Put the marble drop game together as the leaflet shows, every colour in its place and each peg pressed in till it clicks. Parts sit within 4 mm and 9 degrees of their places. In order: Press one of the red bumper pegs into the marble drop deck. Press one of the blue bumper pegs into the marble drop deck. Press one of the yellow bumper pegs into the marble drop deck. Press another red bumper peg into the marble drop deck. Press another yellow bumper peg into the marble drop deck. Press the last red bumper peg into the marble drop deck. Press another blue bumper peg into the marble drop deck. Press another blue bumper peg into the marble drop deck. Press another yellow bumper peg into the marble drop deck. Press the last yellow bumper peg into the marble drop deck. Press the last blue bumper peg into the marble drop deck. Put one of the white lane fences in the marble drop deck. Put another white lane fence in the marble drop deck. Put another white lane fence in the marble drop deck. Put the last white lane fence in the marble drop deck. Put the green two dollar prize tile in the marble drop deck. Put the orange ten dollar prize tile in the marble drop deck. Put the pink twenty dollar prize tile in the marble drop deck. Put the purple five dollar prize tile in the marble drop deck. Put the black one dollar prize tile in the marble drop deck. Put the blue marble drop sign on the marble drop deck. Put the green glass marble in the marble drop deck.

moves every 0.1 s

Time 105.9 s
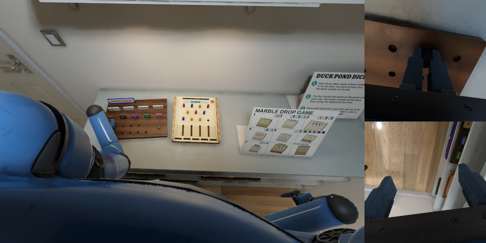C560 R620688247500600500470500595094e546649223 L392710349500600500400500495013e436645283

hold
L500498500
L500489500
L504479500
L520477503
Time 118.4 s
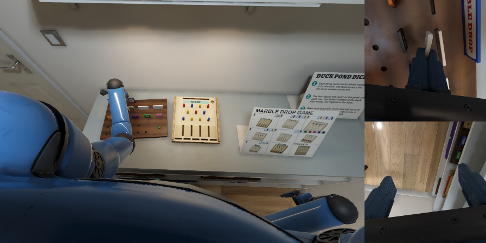C560 R620688246500600500470500595094e546649223 L410693384483598514535493593005e440639301

L550497483499516500500
L547498484499517500500
L546499485499518500500
L545499486499519500500
L545499485499519500500
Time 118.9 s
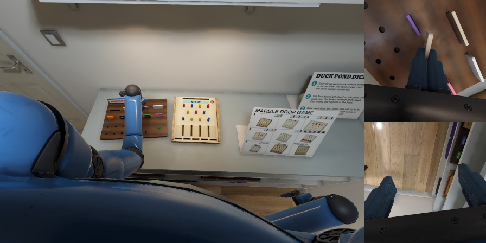C560 R620688247500600500470500595094e546649223 L435692376487598517564495576005e449645288

L546498485499519500500
L548498485499519500500
L548498484500519501500
L549499483500519501500
L550498483499519500500
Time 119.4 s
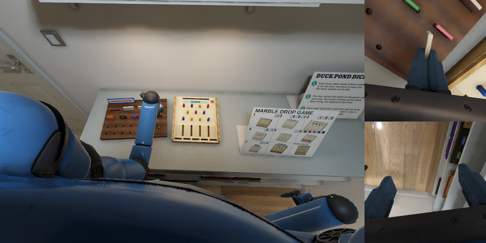C560 R619688247500600500470500595094e546649223 L462691367492598520587497549005e454648278

L549498484499519500500
L549498484500519500500
L548499484500519501500
L547498484499519501500
L547500484499519500500
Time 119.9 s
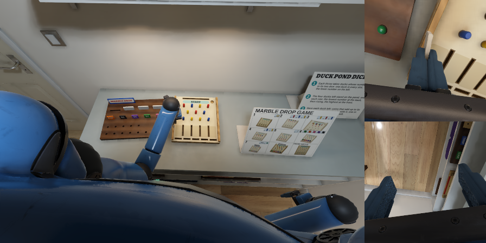C560 R619688247500600500470500595094e546649223 L488690358498598521599499514005e458649274

L545502486500518500500
L533508490500513500500
L519512494499508500500
L507509498
L502502500
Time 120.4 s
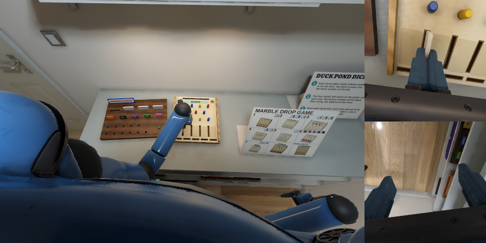C560 R619688247500600500470500595094e546649223 L501694354501598521600500496005e460648273

hold
hold
L499509498
L499518496500501500500
L500518497
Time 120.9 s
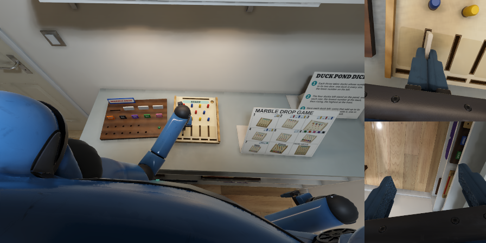C560 R619688247500600500470500595094e546650223 L501699353501598521600500496005e460649272

L500515499
L500514500
L500513500
L500512500
L500511500
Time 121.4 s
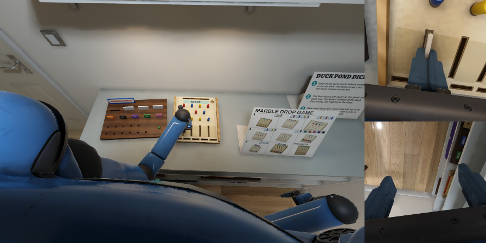C560 R619688247500600500470500595094e546649223 L501706353501598521600500496005e460649272

L500506500
hold
hold
L500500500
hold
hold
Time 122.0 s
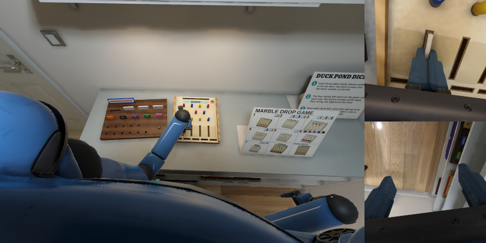C560 R619688247500600500470500595094e546649223 L501707353501598521600500496005e460649272

hold
L500500500500500500517
hold
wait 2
L500499500
L499491500
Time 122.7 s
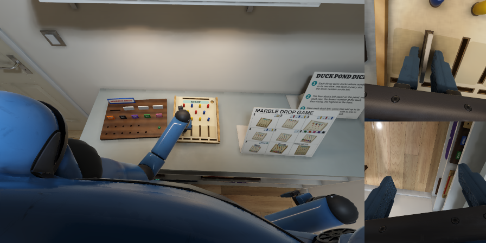C560 R619688247500600500470500595094e546649223 L501707353501598521600500496022e460649272

L498480501500500500504
L495479505500495500500
L491485509499489500500
L487491513498485499500
L484496517498483499500
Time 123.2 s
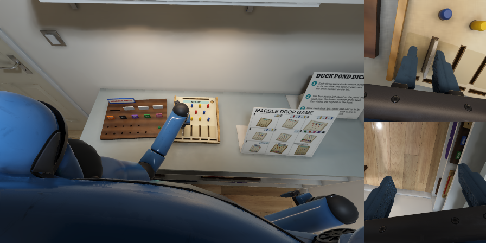C560 R619688247500600500470500595094e546649224 L497698357499598519600499510026e461648275

L482499518497481499500
L482499518497481499500
L480499519498481499500
L478498522498482500500
L478498522498482500500
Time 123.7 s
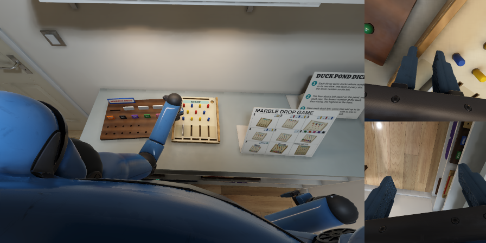C560 R619688247500600500470500595094e546649224 L486698368495599513590499544026e462646285

L479499521498481499500
L482499518498481499500
L485498514498481499500
L488499511498481499500
L491499509498481499500
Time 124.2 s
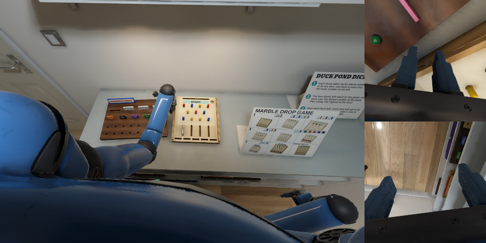C560 R620688246500600500470500595094e546649223 L477697377493600507568499573026e461642295

L491500510499481499500
L488500512499481498500
L484501516499481498500
L481502520500481498500
L480503522500482497500
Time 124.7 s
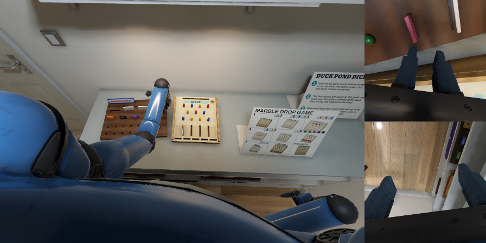C560 R619688247500600500470500595094e546649223 L470698385495600503537499593026e459637304

L481503521499483497500
L480503521499483498500
L480504522500482498500
L484504518500483498500
L489504511500485499500
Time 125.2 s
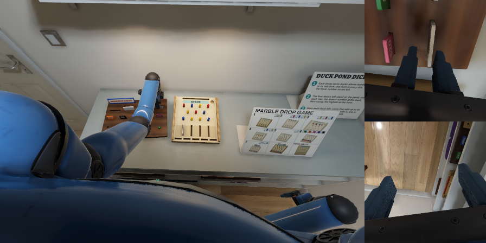C560 R620688246500600500470500595094e546649223 L459700396499600500504500600026e455629317

L494503505500490499500
hold
hold
hold
L501508500
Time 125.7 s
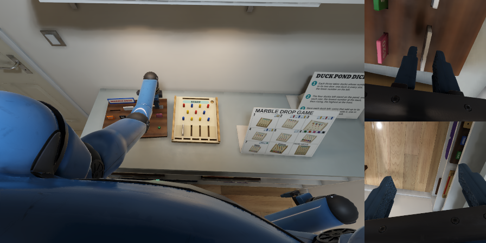C560 R619688247500600500470500595094e546649224 L458701397500600500495500600026e454627319

L501515501
L501516501500499500500
L501513500
L501507500
hold
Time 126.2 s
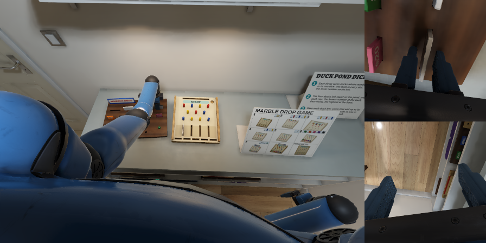C560 R620688246500600500470500595094e546649223 L458708397500600500494500600026e455625321

hold
L500500499500500500474
hold
hold
hold
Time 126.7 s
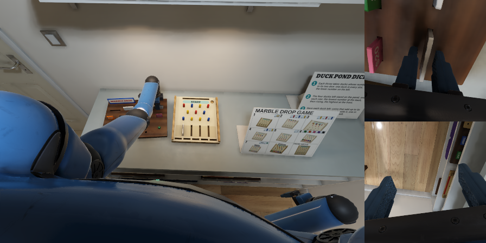C560 R620688247500600500470500595094e546649223 L458708397500600500494500600017e455625321

hold
hold
L500498500
L500488500
L501478499
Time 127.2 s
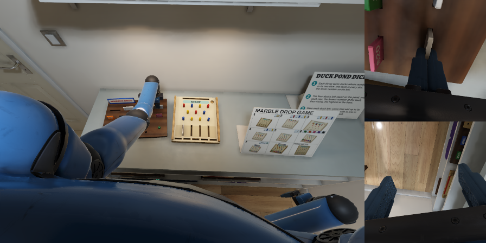C560 R620688246500600500470500595094e546649223 L458706397500600500494500600005e455626320

L507474494500495500500
L514476488500489500500
L520480484500485500500
L523484482499483500500
L524489481499482500500
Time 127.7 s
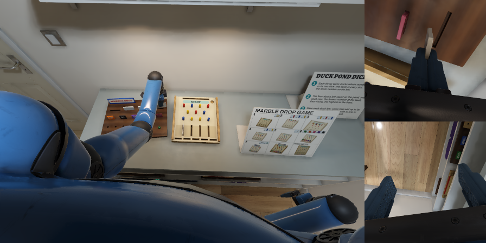C560 R620688247500600500470500595094e546649224 L466694391500600500474500597005e458633311

L524492481500482500500
L524493481500482500500
L524494481499482500500
L524496481499483500500
L524497480500483500500
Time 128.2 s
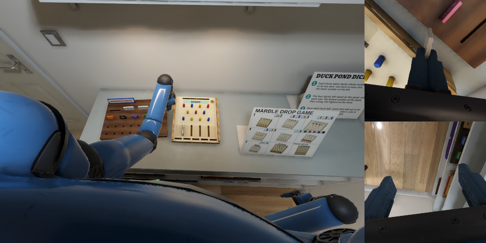C560 R620688247500600500470500595094e546649223 L480691380499600500443500582005e462638303

L524497481500482499500
L523498482500482499500
L521498484500483500500
L519499485500483500500
L522499482500482500500
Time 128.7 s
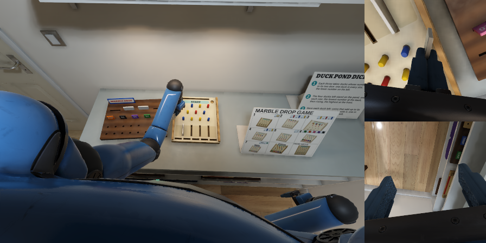C560 R620688247500600500470500595094e546649223 L492690371500600501419499558005e465641296

L526499478499482500500
L528500478499483499500
L527500479500482499500
L524500480500482500500
L522500482500482500500
